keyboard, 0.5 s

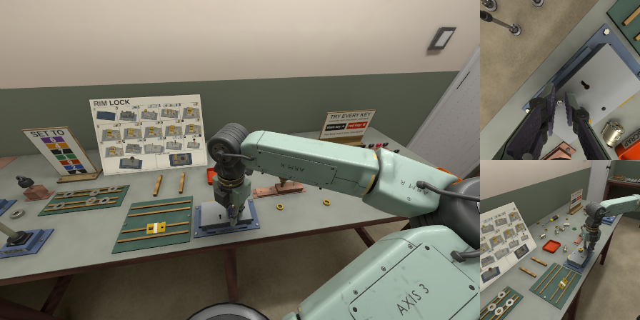R -21 436 298, 0 100 0, -79 0 61, 14. Base. Camera 491, 0 61 79, 100 0 0

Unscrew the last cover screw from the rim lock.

> a1 w1 e12 x7
